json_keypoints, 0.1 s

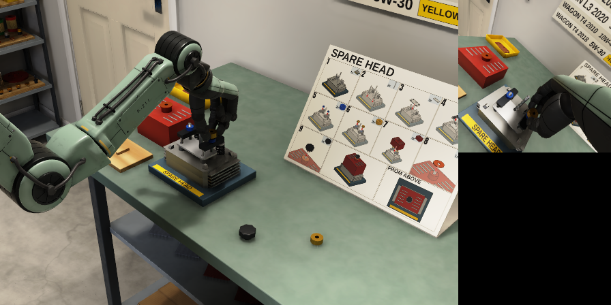R 710 -56 141, 0 1 -100, 100 3 0, 16, tips 19 40 147, 31 75 149, 8 75 149, -13 49 74. Base. Camera -168 -759 785, 68 51 -53, 59 -80 0
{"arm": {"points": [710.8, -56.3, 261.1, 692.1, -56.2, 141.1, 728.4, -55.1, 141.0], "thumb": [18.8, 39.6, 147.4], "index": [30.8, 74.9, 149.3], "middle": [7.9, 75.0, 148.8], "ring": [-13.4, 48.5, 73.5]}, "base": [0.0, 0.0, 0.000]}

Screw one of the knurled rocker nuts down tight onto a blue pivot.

{"arm": {"points": [710.1, -54.9, 261.9, 699.9, -52.3, 141.9, 720.1, -58.0, 141.9], "thumb": [21.8, 60.6, 140.4], "index": [28.8, 62.9, 145.3], "middle": [7.9, 64.0, 144.8], "ring": [-13.5, 49.5, 71.1]}}
